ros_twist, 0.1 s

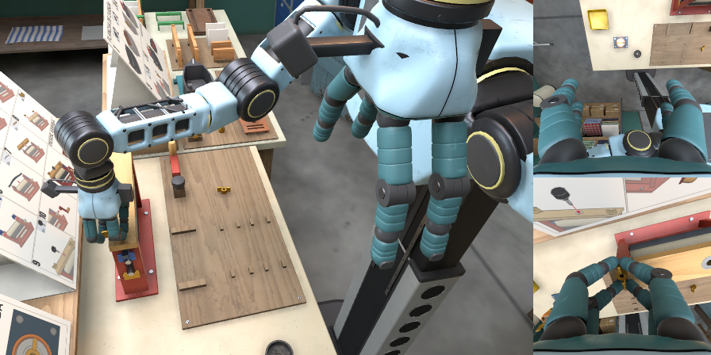R 549 -35 1011, 0 0 -100, -18 -98 0, 0, tips 19 -12 131, 19 4 130, -19 11 131, -19 -4 130. L 272 282 1418, 0 0 -100, 0 -100 0, 112, tips 19 66 131, 19 -66 131, -19 -66 131, -19 66 131. Base. Camera 418 487 1636, -21 -69 -69, -97 22 7

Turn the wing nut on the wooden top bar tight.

right_twist: {linear: {x: 0.002, y: -0.008, z: -0.001}, angular: {x: -0.07, y: -0.02, z: -2.17}}
right_gripper: {position: 0.000}
right_thumb: {thumb_x: 0.000, thumb_y: 0.000, thumb_z: 0.000}
right_index: {index_x: 0.000, index_y: 0.000, index_z: 0.000}
right_middle: {middle_x: 0.000, middle_y: 0.000, middle_z: 0.000}
right_ring: {ring_x: 0.000, ring_y: 0.000, ring_z: 0.000}
left_twist: {linear: {x: 0.000, y: 0.000, z: 0.000}, angular: {x: 0.00, y: 0.00, z: 0.00}}
left_gripper: {position: 0.112}
left_thumb: {thumb_x: 0.000, thumb_y: 0.000, thumb_z: 0.000}
left_index: {index_x: 0.000, index_y: 0.000, index_z: 0.000}
left_middle: {middle_x: 0.000, middle_y: 0.000, middle_z: 0.000}
left_ring: {ring_x: 0.000, ring_y: 0.000, ring_z: 0.000}
cmd_vel: {linear: {x: 0.000, y: 0.000}, angular: {z: 0.00}}
